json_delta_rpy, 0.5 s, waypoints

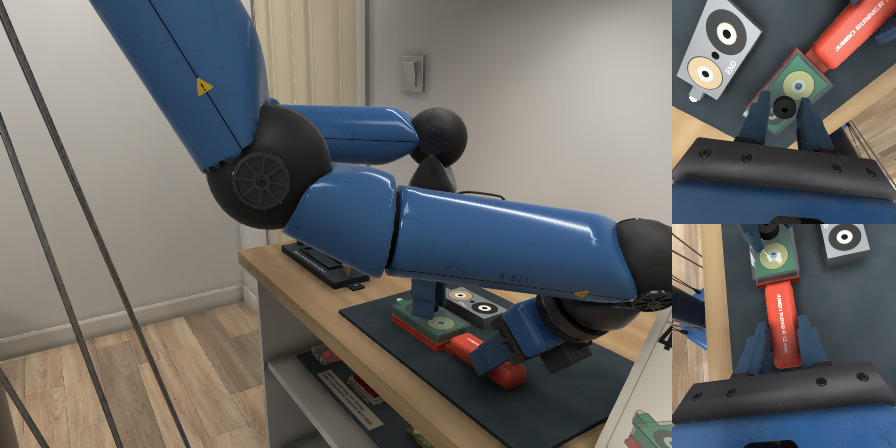R 493 -244 30, -8 66 -75, 99 12 0, 33. L 479 -121 48, -1 0 -100, -80 -60 1, 34. Base. Camera 123 -668 364, 36 88 -30, 92 -38 -2

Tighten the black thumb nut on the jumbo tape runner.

{"right": {"position": {"x": 0.0, "y": 0.0, "z": -0.2}, "grip": 0.00}, "left": {"position": {"x": 0.1, "y": -0.2, "z": 0.6}, "rotation": {"roll": 0.4, "pitch": -0.3, "yaw": 0.1}, "grip": 0.03}}
